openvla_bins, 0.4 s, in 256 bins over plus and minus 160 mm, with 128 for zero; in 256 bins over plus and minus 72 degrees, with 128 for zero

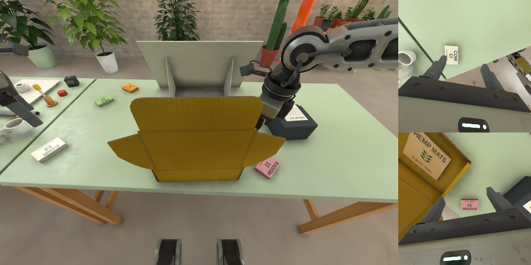R 150 -11 413, -13 64 76, 56 -58 59, 98. L -447 -49 392, 4 65 76, 76 48 -44, 81. Base. Head 0 48. Camera 426, 0 -67 -74

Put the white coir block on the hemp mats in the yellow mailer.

178 158 111 123 153 139 226 79 153 156 126 116 119 187 128 128 128 128 128
